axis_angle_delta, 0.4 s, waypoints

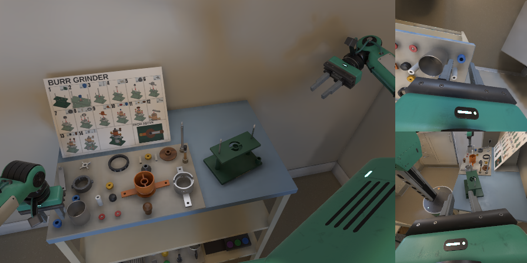R 665 -346 303, -31 82 -48, 93 36 1, 36. L 492 530 62, 1 1 -100, -5 100 1, 39. Base. Camera 26 197 841, 69 -15 -71, -18 -98 3

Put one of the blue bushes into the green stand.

right position: 0.0 0.0 0.1
left position: 0.0 0.1 -3.4
base: 0.0 0.0 0.0
